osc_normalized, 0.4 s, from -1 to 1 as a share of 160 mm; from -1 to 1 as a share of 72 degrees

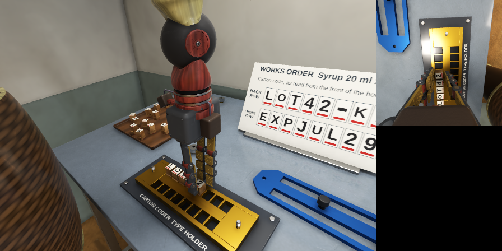R 282 -340 54, -1 0 -100, -91 40 1, 30. Base. Camera -24 -451 370, 81 33 -49, 32 -94 -9

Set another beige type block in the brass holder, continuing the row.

[0.132, 0.180, 0.211, -0.002, 0.000, 0.038, 0.54, 0.000, 0.000, 0.000]
